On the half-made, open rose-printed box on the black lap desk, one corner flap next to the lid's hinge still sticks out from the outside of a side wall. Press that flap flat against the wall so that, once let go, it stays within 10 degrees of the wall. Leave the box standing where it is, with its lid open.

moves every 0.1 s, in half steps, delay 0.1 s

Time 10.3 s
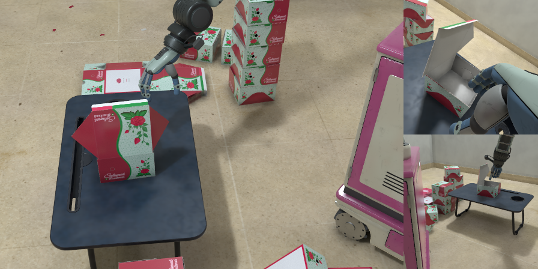C541 R476710532511595471407500464061t512503605i517577605m503576605r489576602l477578591e560598602

hold
hold
hold
hold
hold
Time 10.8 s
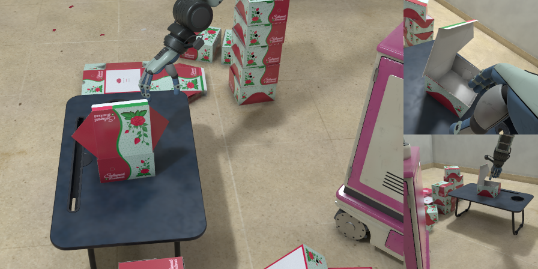C541 R476710532511595471407500464061t512503605i517577605m503576605r489576602l477578591e560598602

done
